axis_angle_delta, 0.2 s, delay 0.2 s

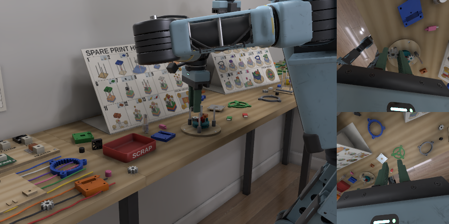R 402 -364 297, 0 0 -100, -57 -82 0, 23. L 368 78 103, 0 1 -100, 68 -73 0, 25. Base. Camera -1 1096 429, 39 -87 -30, -91 -41 0

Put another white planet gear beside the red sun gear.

right position: 0.0 0.0 0.1; rotation: 0.38 -0.92 0.07 0.1
left position: -1.3 -8.7 0.7; rotation: -0.97 -0.20 -0.13 0.2; gripper: 0.0
base: 0.0 0.0 0.0
